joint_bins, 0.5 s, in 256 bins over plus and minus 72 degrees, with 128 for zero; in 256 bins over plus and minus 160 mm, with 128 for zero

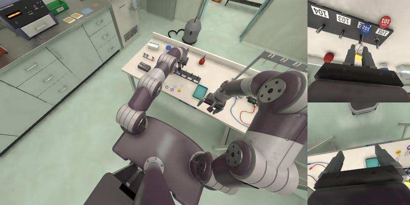R joints -11 15 26 107 0 32 11, 398 -122 148, 0 0 -100, 0 100 0, 94. L joints 1 75 3 39 0 40 5, 725 196 77, 40 0 -92, -9 100 -4, 24. Torso joints 758. Camera -4 33 763, 37 23 -90, 53 -85 0

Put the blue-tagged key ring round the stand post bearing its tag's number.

128 128 128 128 128 128 128 255 129 132 127 125 129 128 127 57 128
